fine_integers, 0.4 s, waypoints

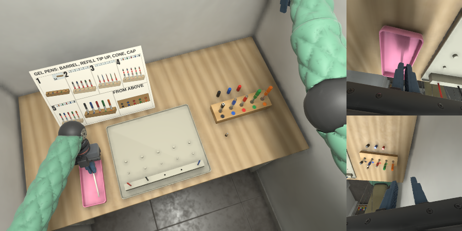R 993 -383 414, -30 -8 -95, 28 -96 0, 30. L 813 448 68, -42 7 -90, -17 -98 0, 5. Base. Camera 534 220 1068, 34 -14 -93, -38 -92 0
99289,-38252,41414,30324,4331,-4804,2957,81319,44840,6777,-30171,2656,6827,513,0,0,0

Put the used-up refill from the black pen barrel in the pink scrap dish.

99325,-38235,41417,30321,4327,-4802,2957,82363,44776,2789,-30916,2733,3563,2014,1,-4,-5
